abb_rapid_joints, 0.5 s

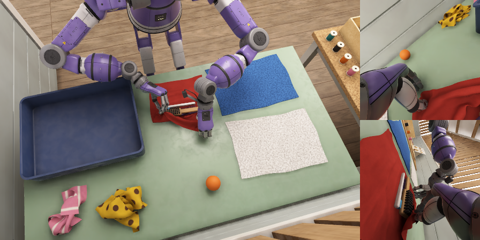R joints 74 63 -91 135 -29 -41 42, 439 -93 57, 74 0 -67, 30 90 33, 0, tips 15 40 125, 21 50 126, 7 49 125, -13 47 122. L joints 89 33 -81 100 33 -69 64, 558 56 18, -1 0 -100, -99 15 1, 29, tips 15 -25 124, 21 -69 126, 4 -69 125, -12 -70 121. Torso joints 405. Base. Camera 883 -133 1040, -36 10 -93, 25 97 1
T_ROB_R: MoveAbsJ [73.5,62.8,-90.6,134.5,-28.6,-40.9,42.0], vmax, fine, tool0;
T_ROB_R: g_MoveTo 0.0;
T_ROB_R: Set_thumb [15.2,39.6,124.8];
T_ROB_R: Set_index [21.1,50.3,125.7];
T_ROB_R: Set_middle [6.5,49.4,125.0];
T_ROB_R: Set_ring [-12.6,46.9,122.0];
T_ROB_L: MoveAbsJ [89.3,32.7,-80.5,100.1,32.6,-69.3,64.1], vmax, fine, tool0;
T_ROB_L: g_MoveTo 29.2;
T_ROB_L: Set_thumb [15.2,-24.8,124.3];
T_ROB_L: Set_index [20.8,-69.2,125.8];
T_ROB_L: Set_middle [4.0,-68.9,125.0];
T_ROB_L: Set_ring [-12.4,-69.8,121.3];
Set_torso [405.3];
Set_base [0.0,0.0,0.0];

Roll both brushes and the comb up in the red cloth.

T_ROB_R: MoveAbsJ [73.6,62.8,-90.6,134.4,-28.6,-40.9,42.0], vmax, fine, tool0;
T_ROB_R: Set_thumb [19.9,76.1,105.5];
T_ROB_R: Set_index [18.7,27.6,114.7];
T_ROB_R: Set_middle [5.2,39.8,120.1];
T_ROB_R: Set_ring [-12.6,47.3,122.0];
T_ROB_L: MoveAbsJ [88.5,32.6,-80.7,99.4,31.6,-68.3,64.3], vmax, fine, tool0;
T_ROB_L: g_MoveTo 29.5;
T_ROB_L: Set_thumb [14.2,-24.7,124.3];
T_ROB_L: Set_index [20.8,-68.7,125.6];
T_ROB_L: Set_middle [4.0,-69.1,125.1];
T_ROB_L: Set_ring [-12.4,-69.8,121.4];
Set_base [-0.2,0.0,0.0];
